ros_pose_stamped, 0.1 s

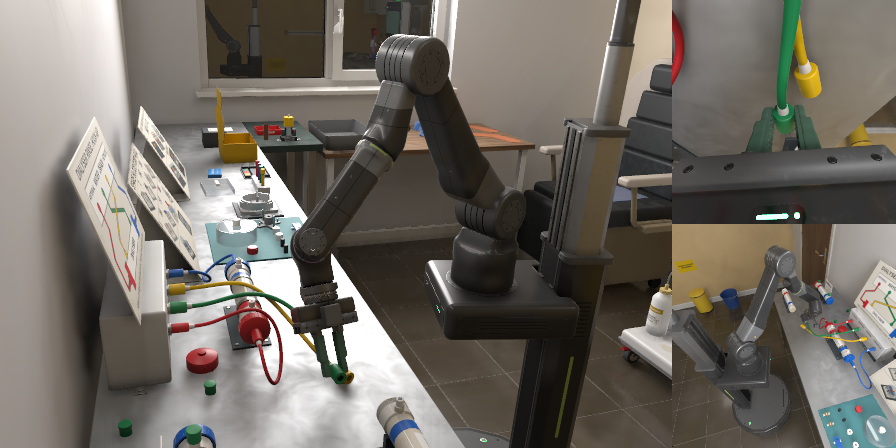R 427 338 46, -20 47 -86, -92 -39 0, 22. Base. Camera 489 1223 663, -6 -93 -36, -100 5 3
pose: {position: {x: 0.4269, y: 0.3376, z: 0.0464}, orientation: {x: -0.804, y: 0.534, z: 0.218, w: 0.145}}
gripper: {position: 0.0225}
base: {forward: 0.0000, left: 0.0000, turn_left: 0.000}

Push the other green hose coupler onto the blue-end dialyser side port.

pose: {position: {x: 0.4284, y: 0.3358, z: 0.0498}, orientation: {x: -0.804, y: 0.534, z: 0.219, w: 0.144}}
gripper: {position: 0.0000}
base: {forward: -0.0001, left: 0.0000, turn_left: 0.000}
